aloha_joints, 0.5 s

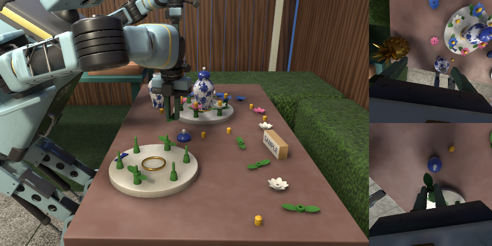R joints 144 34 -108 110 -76 78 0, 480 -135 100, 0 1 -100, 95 -30 0, 18. L joints 149 55 -86 101 110 -111 51, 481 304 274, 0 0 -100, 0 -100 0, 110. Torso joints 296. Base. Camera 526 -1016 461, -1 92 -40, 100 1 -1
[2.600, 0.952, -1.500, 1.762, 1.916, -1.930, 0.884, 1.00, 2.519, 0.595, -1.887, 1.925, -1.333, 1.361, -0.008, 0.16, 0.296, 0.000, 0.000, 0.000]

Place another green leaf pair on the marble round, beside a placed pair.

[2.599, 0.952, -1.500, 1.762, 1.916, -1.930, 0.884, 1.00, 2.544, 0.844, -1.945, 1.846, -1.354, 1.422, -0.287, 0.13, 0.297, 0.000, 0.000, 0.000]
